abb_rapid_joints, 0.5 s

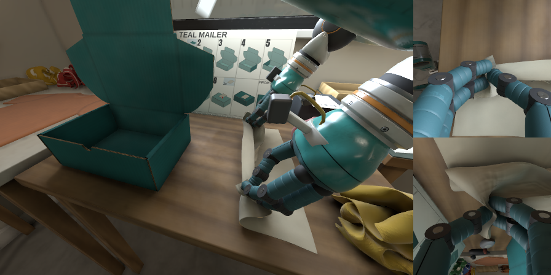R joints 74 56 -63 85 94 -57 -126, 567 -135 52, 13 48 -87, -96 28 1, 0, tips 0 4 142, 12 16 146, -12 17 145. L joints 107 -1 -94 83 -93 100 90, 328 -74 51, 14 48 -86, 96 -28 0, 0, tips 0 14 144, 12 3 145, -12 2 145. Torso joints 446. Base. Head 0 35. Camera 193 0 244, 82 0 -57, 0 -100 0
T_ROB_R: MoveAbsJ [73.8,55.6,-62.6,84.8,93.9,-56.8,-125.8], vmax, fine, tool0;
T_ROB_R: g_MoveTo 0.0;
T_ROB_R: Set_thumb [0.0,3.6,141.6];
T_ROB_R: Set_index [11.5,15.6,145.6];
T_ROB_R: Set_middle [-11.5,16.9,144.6];
T_ROB_L: MoveAbsJ [107.0,-0.6,-94.1,82.7,-93.3,100.1,89.8], vmax, fine, tool0;
T_ROB_L: g_MoveTo 0.0;
T_ROB_L: Set_thumb [0.0,14.2,143.8];
T_ROB_L: Set_index [11.5,3.1,144.8];
T_ROB_L: Set_middle [-11.5,1.8,144.7];
Set_torso [446.3];
Set_base [0.0,0.0,0.0];
Set_head [0.0,34.9];

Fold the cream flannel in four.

T_ROB_R: MoveAbsJ [69.1,57.3,-60.8,84.0,96.3,-53.9,-131.9], vmax, fine, tool0;
T_ROB_R: Set_thumb [0.0,16.5,132.9];
T_ROB_R: Set_index [11.5,-0.3,139.4];
T_ROB_R: Set_middle [-11.5,6.3,140.9];
T_ROB_L: MoveAbsJ [105.8,-7.8,-96.5,72.9,-94.0,100.6,87.0], vmax, fine, tool0;
T_ROB_L: Set_thumb [0.0,-3.5,135.3];
T_ROB_L: Set_index [11.5,15.6,137.9];
T_ROB_L: Set_middle [-11.5,13.6,137.8];
